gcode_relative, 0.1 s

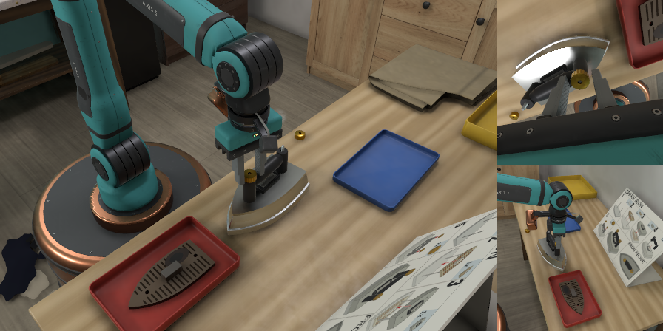R 591 15 120, 0 0 -100, -18 -98 0, 35. Camera 1005 -390 668, -53 51 -68, 70 71 -1

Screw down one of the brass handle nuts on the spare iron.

G91 G1 X0.1 Y0.3 Z-0.1 A0.0 B0.0 C0.0 S12.5
